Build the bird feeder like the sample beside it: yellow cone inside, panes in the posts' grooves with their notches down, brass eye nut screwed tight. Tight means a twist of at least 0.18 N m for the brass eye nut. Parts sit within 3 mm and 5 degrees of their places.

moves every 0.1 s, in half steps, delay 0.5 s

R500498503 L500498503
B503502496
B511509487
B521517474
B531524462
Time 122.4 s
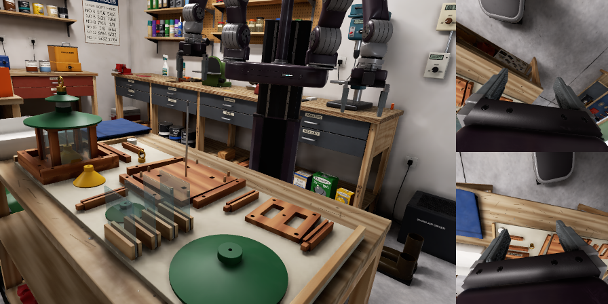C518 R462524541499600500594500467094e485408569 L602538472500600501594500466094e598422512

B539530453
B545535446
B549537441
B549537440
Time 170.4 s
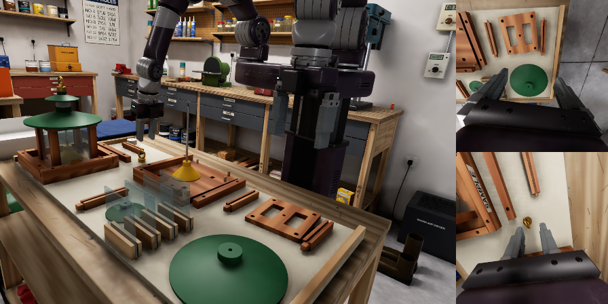C518 R424573486482597516569501572033e463457497 L533538380500600501560500420094e553424417

R481526512
R491516508
hold
hold
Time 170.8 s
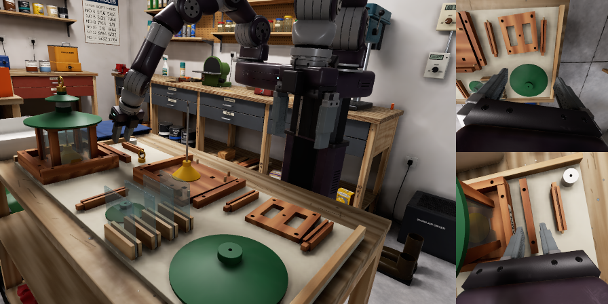C518 R405577491461586533565500576033e461472495 L533538380500600501560500420094e553424417

R501498501
hold
hold
R497508506
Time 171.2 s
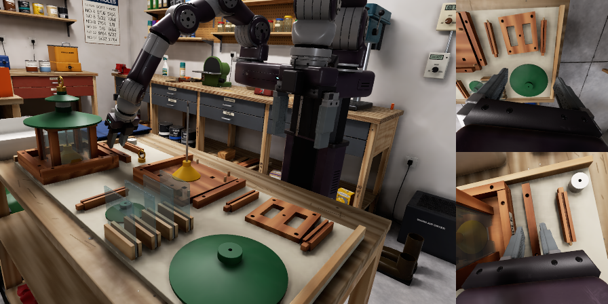C518 R402582493460585533565501576033e459477496 L533538380500600501560500420094e553424417

R490520509
R485528514
R485530514
R490524512
R494514508501500501500
hold
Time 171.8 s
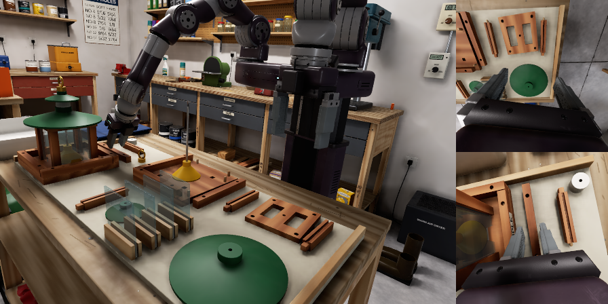C518 R401583493460585533565501576033e459479497 L533538380500600501560500420094e553424417

R501500501500500500500
hold
R501498501500500500467
hold
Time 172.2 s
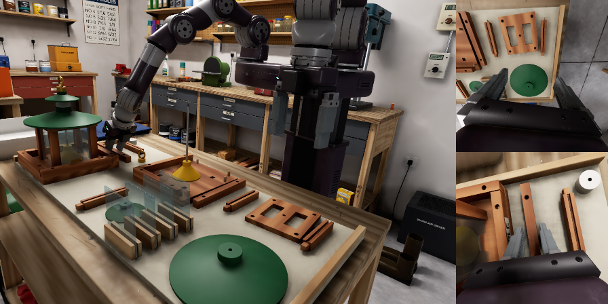C518 R398589496460585533565501576033e457485498 L533538380500600501560500420094e553424417

hold
hold
hold
hold
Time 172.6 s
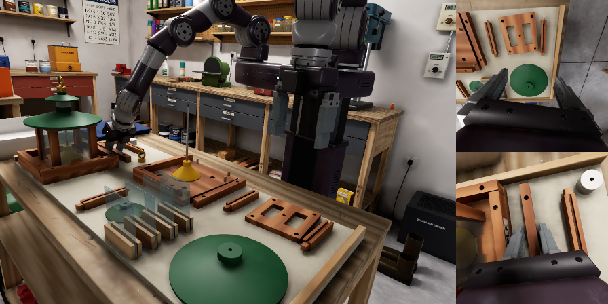C518 R398590496460585534565501576033e457485498 L533538380500600501560500420094e553424417

R506488497
R512478492
R523464484
R538454476
R551446467
R563444459
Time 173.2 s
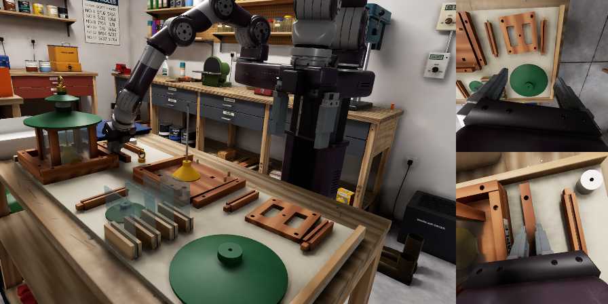C518 R398589496460585534565500576018e457484498 L533538380500600501560500420094e553424417

R576442452
R586442449
R600450455e565448476
R612460468
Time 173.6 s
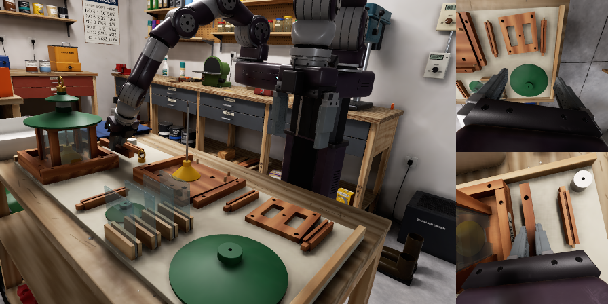C518 R404581491459585533565501576018e462474494 L533538380500600501560500420094e553424417

R621478490
R621498508
R621512520
R619520521
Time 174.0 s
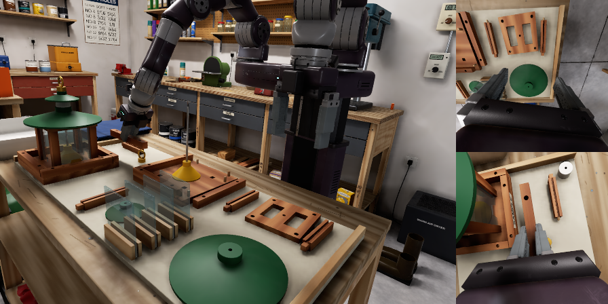C518 R421569480459585533564501576018e474461488 L533538380500600501560500420094e553424417

R619520505
R618516484
R606512462
R593512453
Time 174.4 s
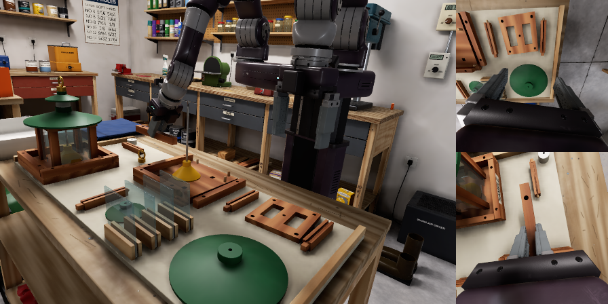C518 R443566477459585533564501576018e486456486 L533538380500600501560500420094e552424417

R576516452
R560524462
R539532475
R520534487
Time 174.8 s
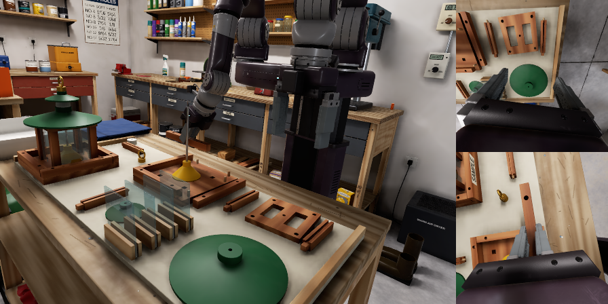C518 R472570476459585533564501576018e505457480 L533538380500600501560500420094e552424417

R509528495
R503518500
R501508501
hold
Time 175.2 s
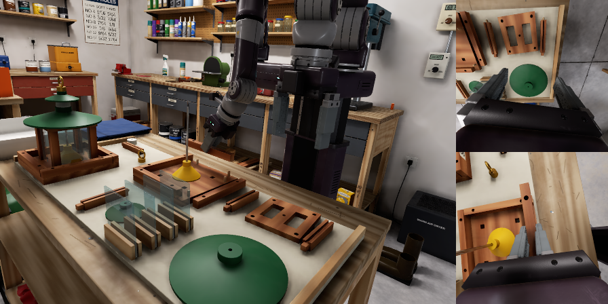C518 R487574466460585534565501576018e513463474 L533538380500600501560500420094e552424417

hold
hold
hold
hold
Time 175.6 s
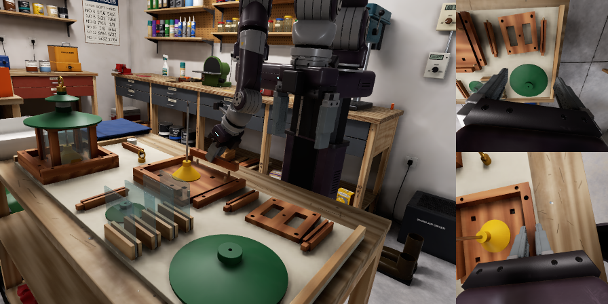C518 R489580465460585533565500576018e514467473 L533538380500600501560500420094e552424417

hold
R500500503
R500506503
R500510503
R500510500
R501508501
R500508503
R500510503
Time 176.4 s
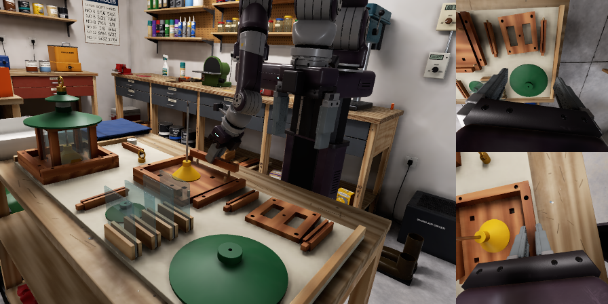C518 R489580465460585533565500576018e514468473 L533538380500600501560500420094e552424417

R500510503
R500508503
R501508501
hold
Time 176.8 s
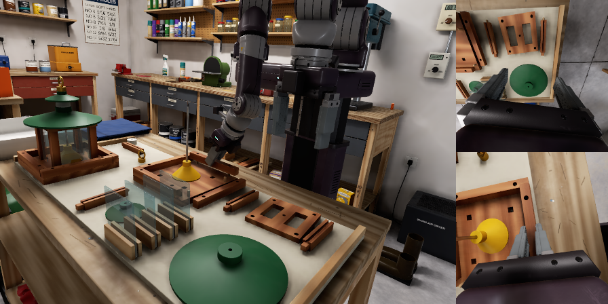C518 R489583465460585533565500576018e514470472 L533538380500600501560500420094e552424417

R500502503
hold
hold
hold
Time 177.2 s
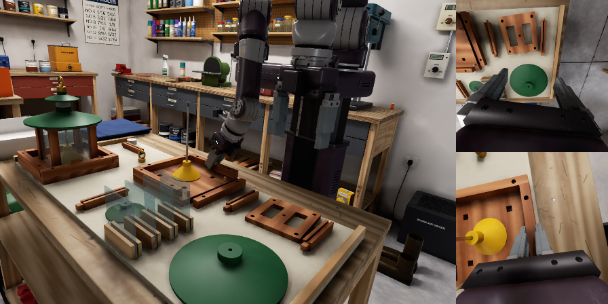C518 R489585465460585533565500576018e514472472 L533538380500600501560500420094e552424417

hold
R500500503
hold
hold
R500500503500500500510
R500500503500500500509
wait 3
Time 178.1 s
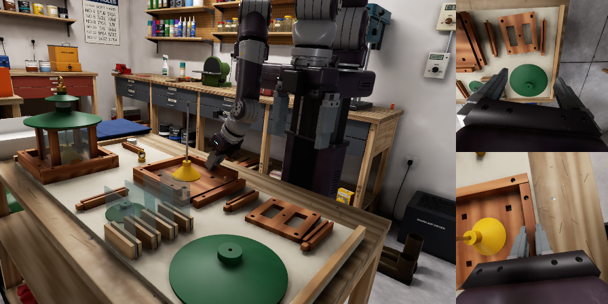C518 R489585465460585533565500576018e514472472 L533538380500600501560500420094e552424417

hold
R500486503
R500472503
R497460506499500499500
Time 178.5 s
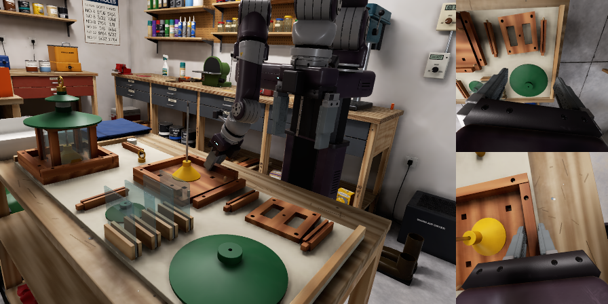C518 R489586465460585534565500576027e514472472 L533538380500600501560500420094e552424417

R488452508496502496500
R463456515489504491500
R437466525482506484500
R413480536476508476500
R401490539470508470500
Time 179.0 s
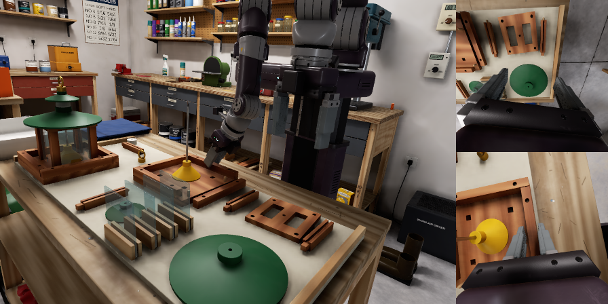C518 R488580465461586533565500576027e514467473 L533538380500600501560500420094e552424417

R402494541470508468500
R406492537472508469500
R415492532477508478500e385478535 Le501500501
R425492528484506485500
